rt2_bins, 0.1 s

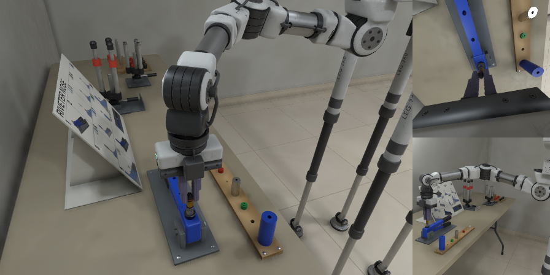R 793 319 899, 0 0 -100, -100 -7 0, 12. Base. Camera 856 709 1293, -20 -81 -55, -97 22 2

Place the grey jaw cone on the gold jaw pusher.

0 128 128 128 128 128 128 196 128 128 128
